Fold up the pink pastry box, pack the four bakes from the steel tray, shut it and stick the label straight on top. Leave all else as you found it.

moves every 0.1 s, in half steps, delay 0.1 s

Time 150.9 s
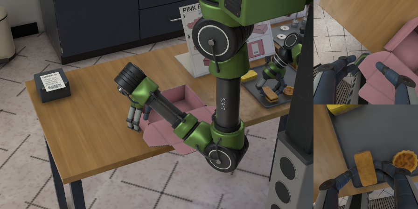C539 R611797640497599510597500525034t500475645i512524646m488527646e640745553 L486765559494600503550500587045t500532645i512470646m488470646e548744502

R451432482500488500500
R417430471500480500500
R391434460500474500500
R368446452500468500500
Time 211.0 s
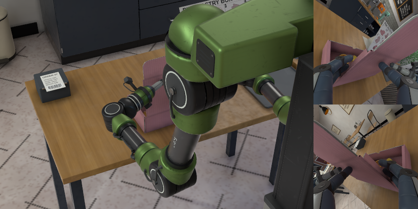C539 R528761616413536533548567557066t500459645i512538647m488547646e613741526 L495762600530536588575434502064t500539645i512463646m488453646e509741476

R502544529471516492500 L476544517474484482500i500498500
R505542526474514491500m500499500 L476542511475486486500t500501500
R508538521478512489500i500501500 L477536506478488489500
R506526513486508494500t500499500 L484526502486492494500i500499500
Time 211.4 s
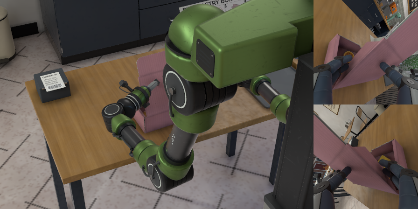C539 R527768621417545533556573540068t500458645i512539647m488546646e612740529 L492768604527545585566427517067t500541645i512461646m488453646e507740480

R504512507
Lm500501500
Rt500502500i500499500m500498500 Lt500501500i500498500m500506500
Rt500505500i500498500m500496500 Lm500507500
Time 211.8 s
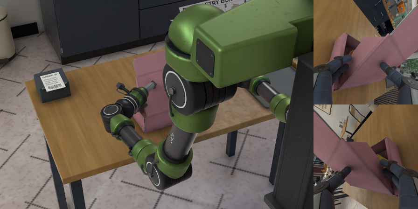C539 R528772623420549533559573534070t500456645i512540647m488546646e612739530 L490772605526550583564427524068t500542645i512460646m488453646e507740481

Ri500497500 Lm500507500
R501498498m500495500 L501498498m500507500
R503498495 L503498495m500507500 B501500500
R504498493m500496500 L504498493m500507500 B503500500
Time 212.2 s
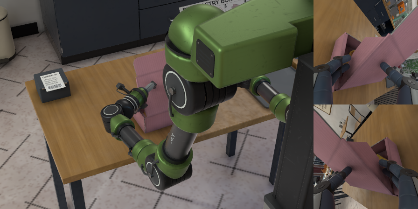C539 R528772623420549533559573534066t500459645i512538647m488546646e612739530 L489772604526550583564427524068t500542645i512459646m488455646e507740480

R505500488t500502500m500497500 L506498490m500507500 B505500500
R504500486t500501500i500501500 L507498488m500507500 B506500500
R508500483 L508498485 B507500500
R509498481 L509496481m500507500 B509500500
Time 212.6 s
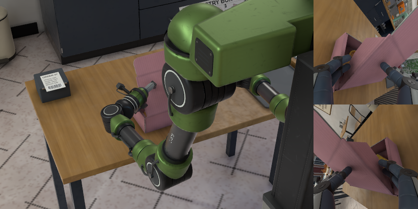C539 R528772623419549533559573534065t500459645i512537647m488546646e612740530 L489772604526550583564427524067t500543645i512458646m488457647e507740481

R510498476 L511496478 B510500500
R510500476m500498500 L512498476 B511500500
R511500474 L513500473 B512500500
R512500470 L515498471m500505500 B514500500
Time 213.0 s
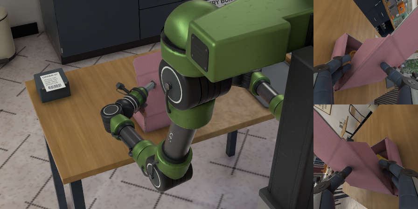C539 R528772623420549533559573534066t500459645i512538647m488546646e611741530 L489772605525550583564427524067t500543645i512458646m488459647e507741481

R514498469t500501500i500501500 L516498468 B514500500
R516500467 L516498467 B515500500
R515500465 L517498464m500504500 B516500500
R516500462 L519498464 B517500500
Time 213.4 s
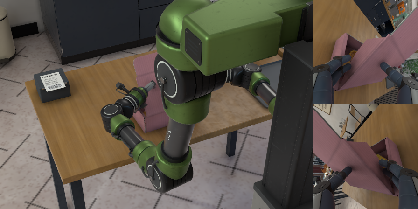C539 R528772623420549533559573534066t500459645i512538647m488546646e611743530 L489772605525550583564427524067t500543645i512458646m488459647e507743481

R516500462 L519500464 B517500500
R516500462 L518500462 B517500501
R518500460 L518500460 B517500501
R518498460 L520498459m500503499 B518500500
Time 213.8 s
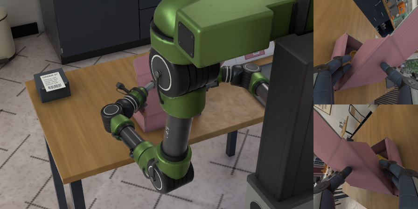C539 R528772623420549533559573534066t500459645i512538647m488546646e610744530 L489772605525550583564427524066t500543645i512458646m488459647e508744481

R518498460 L520498459m500502499 B518500500
R518500460 L520498461 B518500500
R516500462 L518500462 B518500500
R518500460 L518498462m500502500 B518500500
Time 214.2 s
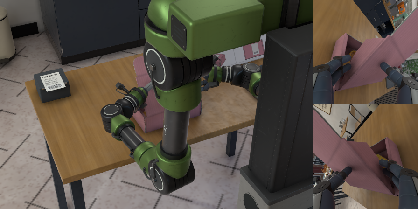C539 R528772623420549533559573534066t500459645i512538647m488546646e609745529 L489772605525550583564427524067t500543645i512458646m488459646e509745481

R516498462 L518500462 B517499500
R516498462 L517498464 B516499500
R517498464 L519498464m500502500 B516500500
R517500466 L517498466 B515500500
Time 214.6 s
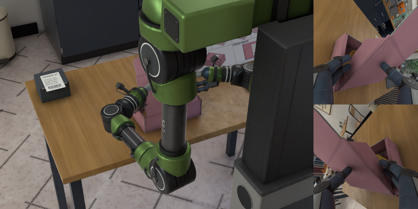C539 R528772623420550533559573534066t500459645i512538647m488546646e609745529 L489772605525550583564427524067t500543645i512458646m488458646e509745482

R514500467 L516500467 B514500500
R512500470 L514500469 B513500500
R513498471 L515498471 B513500500
R511498474 L513498473 B511500500
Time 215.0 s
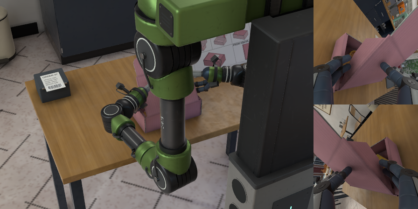C539 R528772623420549533559573534066t500459645i512538647m488546646e608745529 L489772605525550583564427524067t500543645i512458646m488458646e510744482

R510500476 L512498478 B510500500
R509500479 L511498480 B509500500
R509498481 L509500481 B508500500
R508500483 L508500485 B506500500
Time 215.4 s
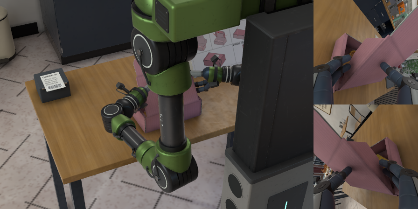C539 R528772623420549533559573534066t500459645i512538647m488546646e607744529 L489772605525550583564427524067t500543645i512458646m488458646e511744483

R504500486 L505498488 B504500500
R503498489 L506498490m500502501 B503500500
R502498493
hold
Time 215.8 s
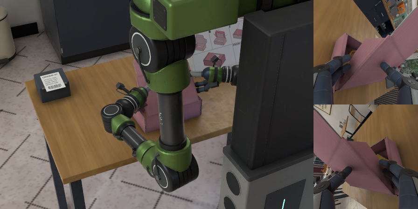C539 R528772623420549533559573534066t500459645i512538647m488546646e607744528 L489772605525550583564427524067t500543645i512458646m488458646e511744483

hold
R498500507 L495500505
R496502516498502499500 L492502515498500499500
R492504525 L486504523498498499500m500502500
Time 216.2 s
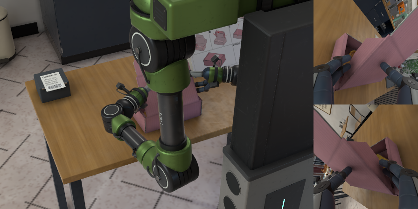C539 R528772623420549533559573534066t500459645i512538647m488546646e607744529 L489772604525550583564427524067t500543645i512458646m488458647e511744483

R490506530496502499500 L485506529497498497500
R488508532496502499500 L483506530497498497500
R488506532496502499500 L483506530495498497500m500502499
R491506527495502497500 L484506525m500501499
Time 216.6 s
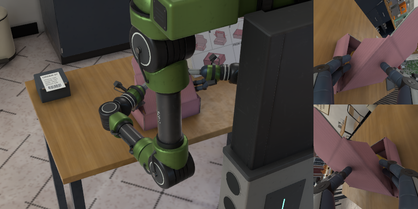C539 R527773628420551533560574532066t500459645i512538647m488546646e606744533 L487773609526551582562426526067t500543645i512458646m488459647e508744487

R494504522 L489504520498498499500
R497502513498502499500 L493502512
hold
hold
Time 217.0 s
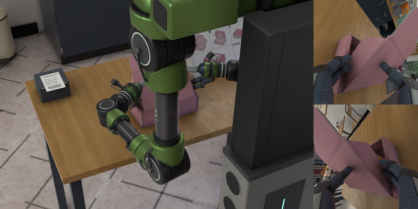C539 R525774632421552532561573530065t500459645i512538647m488544646e604745538 L484774613525552581562426528067t500543645i512458646m488459646e506745491

hold
R499500498 L501498498m500499500 B501500500
R502500493 L504498493m500499501 B503500500
R504500486 L504500486 B506499500
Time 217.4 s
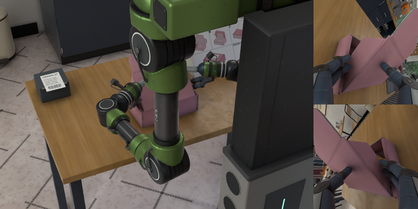C539 R525774632421553532561573530065t500459645i512538647m488544646e604745538 L484774613525552581562426528067t500543645i512458646m488458646e505745491

R507500479 L507500479 B509499500
R507500473 L509500473 B512498500
R508500469 L510500470 B514498500
R509500466 L511500466 B515498500
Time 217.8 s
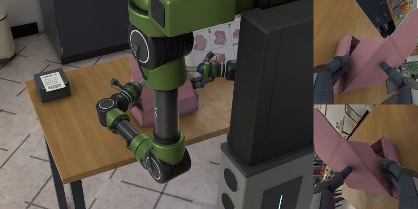C539 R525774633421553532561573530065t500459645i512538647m488545646e604745538 L484774613525552581562426528067t500543645i512458646m488458647e506745492

R511500466 L511500466 B515498500
R511500464 L511500466 B514498500
R509500466 L512500468 B513498500
R508500471 L510500470m500499500 B512499499
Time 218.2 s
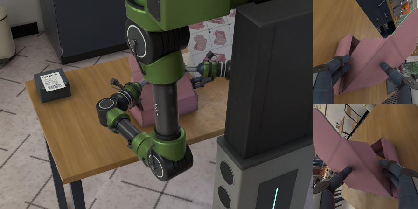C539 R525774633421553532561573530065t500459645i512538647m488544646e604744538 L484774613525552581562427528067t500543645i512458646m488459647e508744493

R508500475 L509500474 B510499499
R505500480 L505500482 B507499500
L505500488
hold
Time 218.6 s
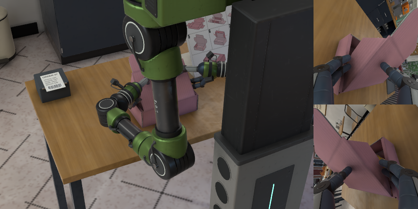C539 R525774633421553533561573530065t500459645i512538647m488544646e604743538 L484774613525552581562427528067t500543645i512458646m488459647e509743494

Lm500498500
hold
Lm500498500
hold
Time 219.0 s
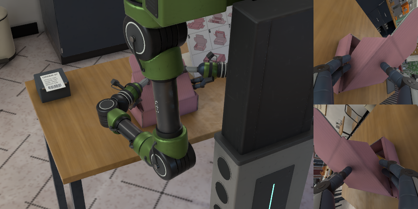C539 R525774632421552532561573530065t500459645i512538647m488544646e604743538 L484774613525552581562426528067t500543645i512458646m488458647e509743493

hold
R505498496496504487500t500499500 L478488489504506505500
R509496495493508475500t500501500 L458474483509512510500
R513494494491512469500t500499500i500501500m500501500 L447458480511518516500
R513492494490512472500t500498500i500503500m500503500 L454448484507522517500m500501500
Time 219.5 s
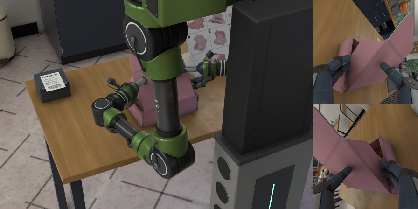C539 R526774632427560533568568526066t500458645i512538647m488544646e605743537 L480772611527551582565428524068t500543645i512458646m488457647e509743495

R511494495491510476500t500497500i500504500m500504500 L473426491490528517500m500501500
R510494497492508479500t500494500i500508500m500506500 L489410499472532518500
R508496500493506483500t500486500i500515500m500513500 L504402505457534525500
R508496500494504487500t500478499i500521500m500518500 L511406511450532529500
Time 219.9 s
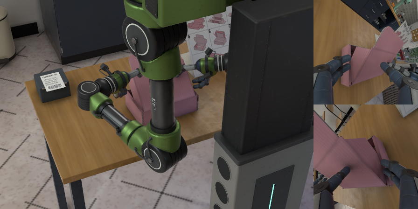C539 R528773631438571533579559519076t500454645i512544647m488549646e606742535 L476759609534559573576437516067t500543645i512458646m488458647e504745502

R508496500495504489500t500483500m500513500 L529418529448528537500
R508496498497502490500t500491500m500506500 L549432551450524545500
R507498496497502490500t500499500 L570450572456516550500
R507498496497502490500 L583466583462510550500
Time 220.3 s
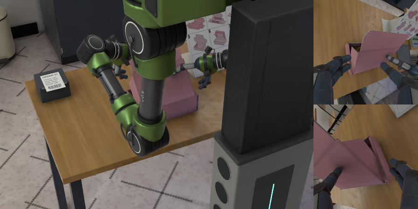C539 R530773631444576533583554515111t500435645i512562647m488564647e606742535 L481747615527585546590461519067t500543645i512458646m488458647e492744518

R507498496495504489500 L591482589467498547500
R506498498495504491500 L591494589473490543500
R506498498495502491500 L574504577480488533500
R506500498498502492500 L549512563488490522500
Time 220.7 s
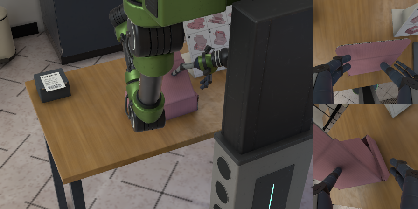C539 R531773631449580532586549513111t500435645i512563647m488564647e607743535 L495744630501596527597492524067t500543645i512458646m488458647e492740537

R508498498498502494500t500502501 L516526550495494512500
R510498497499502496500 L493538543
R517488495 L480546541
R525478493499500498500 L476550542
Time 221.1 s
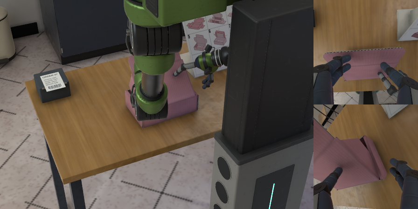C539 R532773631452582531588547511110t500436646i512563647m488564647e607743536 L498749639493597523596500528067t500543645i512458646m488458647e494737546

R529468494t500499500 L478552539
R527466494501498498500 L481552536
R513472496510488493500 L484552532i500499501
R497482497521474486500 L485552529
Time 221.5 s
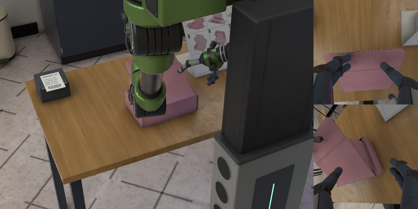C539 R537768630453582531588546512110t500436646i512563647m488564647e606742534 L494758646493597523596500528067t500543645i512458646m488458647e493735548

R481492497533460478500 L488550524500500500500
R470496498542448472500 L489550522498500499500
R468498497545442469500 L490546517
R466496497545440469500 L494546514496500499500
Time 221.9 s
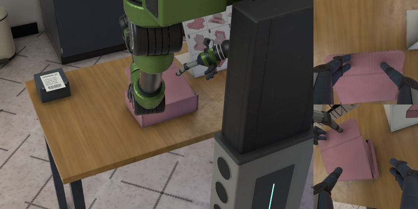C539 R534767630456582537587529540111t500436646i512563647m488564647e606743537 L492767651493597522596500528068t500543645i512458647m488458647e492734550

R467496493543438469500 L494544510496500499500
R464498491543438467500 L496546509495500497500
R463500486539436468500 L496548507495500497500
R459502480537434469500 L496552507495500497500
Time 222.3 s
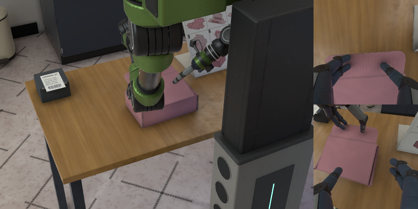C539 R528766629457580542568498573111t500436646i512563647m488564647e604744544 L491775653494598519596500528068t500543645i512457647m488458647e492733553

R453512472533430470500 L497546505
R446524463532430472500 L499536502
R441536459530428475500 L498522501
R441546454529430477500 L499516498i500501499
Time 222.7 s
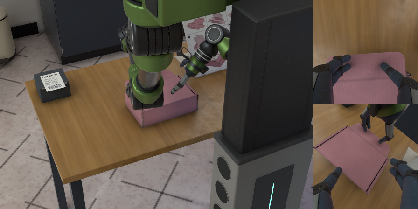C539 R520769625453579540531472591111t500436646i512563647m488564647e601745551 L491782654495598517596500528068t500543645i512457647m488458646e491732554

R450554464524444483500 L499516498
R462558477518462489500 L499516498
R478556494511480495500 L499518498
R488552503508492498500 L501522496499500498500
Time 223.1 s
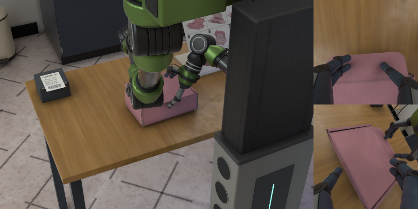C539 R511778619449578536499458591111t500436646i512563647m488564647e599745555 L490784654494598517596501528067t500543645i512458646m488458646e491732555

R496542507 L502530493
R497532505 L505534488
L506536484t500501501
R500506500502500499500 L507534481
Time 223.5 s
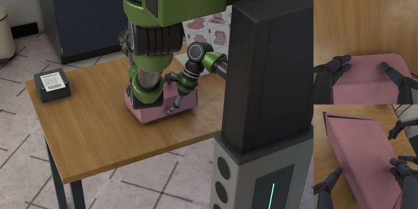C539 R510786620449578537497455589111t500436646i512563647m488564647e599745555 L491787654495598517596500528067t500542645i512458646m488458646e491732555

R500500500 L507528481
Rt500502500 L508520483
hold
L504514491t500502500
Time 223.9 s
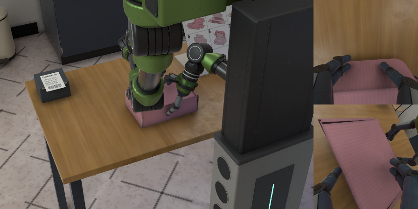C539 R510786620449577537496455589112t500434645i512563647m488564647e599745555 L491790653496598518596499529067t500542645i512458646m488458647e491733553

R500498500 L497510505
R500498500502502501500t500504501 L489508520
Rt500505501 L484506532t500501501
L482500538
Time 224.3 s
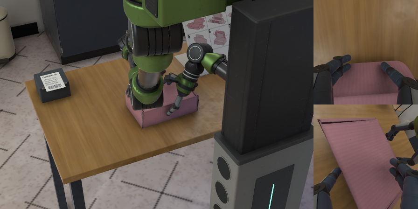C539 R510786620449577538497455589113t500434645i512563647m488564647e599745555 L490792655496598517596499528068t500544645i512458646m488458647e491732554

Rt500505501 L482494538498500501500
Rt500505501 L481486536496500499500
L484484532
L487482527496500499500
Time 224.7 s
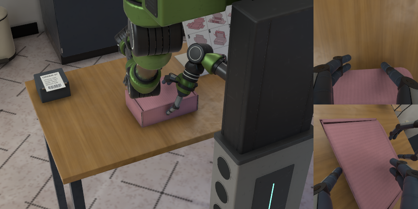C539 R510786621449577538497454589110t500437645i512563647m488564647e599745554 L487791661496599515596500528069t500544646i512458646m488458647e489727562

R501498498 Lt500499499
R501498498m500499500 L498492507
hold
Rt500501501
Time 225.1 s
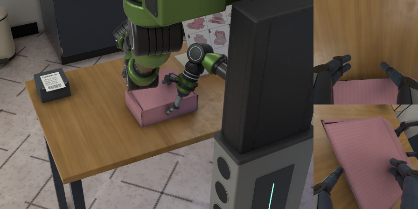C539 R510786620449577538497454589109t500438646i512563647m488564647e599745554 L486789664496599513596500528068t500543645i512458646m488458647e487723567

hold
L501498498
R502500499t500501500 L504498493500502500500
R504500501t500499500 L509498489
R505500503m500499500 L514496484
L515496481
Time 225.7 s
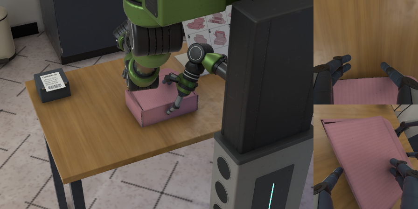C539 R510786621449577538497454589109t500437646i512563647m488563647e599745554 L487789663496599514596500528068t500543645i512458646m488458647e488723567

R504498499502502499500m500499500 L515494479
R503498497504502501500t500501500 L514494477
R503496497510502499500t500503500 L514492475
R501496496515504500500m500498501 L511490474
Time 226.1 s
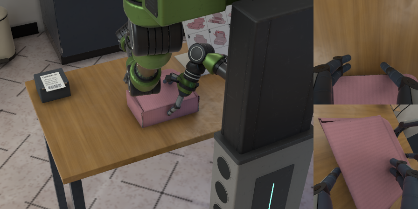C539 R511785620449576540498453588114t500432645i512563647m488564646e600745554 L489788661496599514596500528068t500543645i512458646m488458647e489726564

R501496496516504500500t500506501 L511488472
R501494496516506500500t500508502 L511486472
R501494496519506501500t500509502 L513486471
R501494496519506501500t500510503m500497501 L513486471
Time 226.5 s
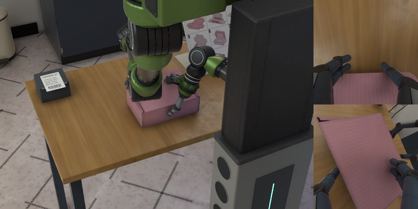C539 R511784619450573548500445584116t500431644i512563647m488564646e603745551 L490786658496599514596500528067t500543645i512458646m488458647e490728560

R501494496519508501500t500511503 L514484469
R501494496519508501500t500513503m500496501 L514484469t500500501
R501496498517508501500t500514503 L514488469
R499496498515508502500t500515504m500494502 L514488469
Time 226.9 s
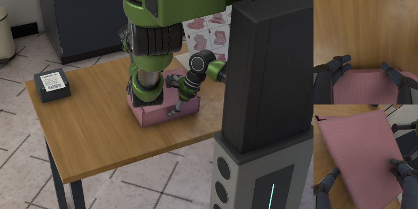C539 R512783618452567557502436577117t500431644i512563647m488567646e607744548 L492784654496599514596500528068t500543646i512458646m488458647e491731556

R500496500513508501500t500515504m500492502 L514490467
R501496498510508499500t500515504m500489503 L514490469t500500499
R499496498506506500500m500487503 L512492470
R499498498504504501500t500511502m500486503 L509494474
